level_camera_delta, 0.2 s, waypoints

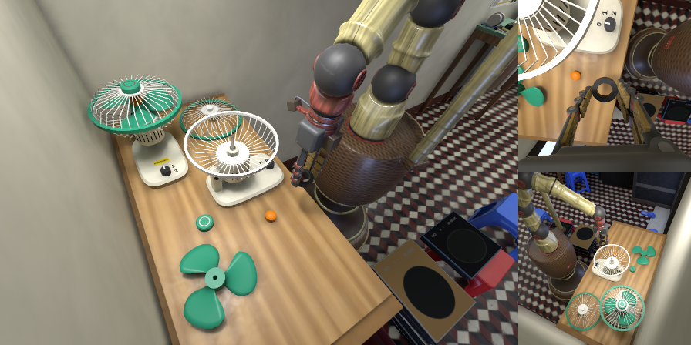R 142 467 380, 0 100 1, 75 0 66, 52. Camera 614, 4 78 63, 100 -5 0

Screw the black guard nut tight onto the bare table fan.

R491454505501481499496
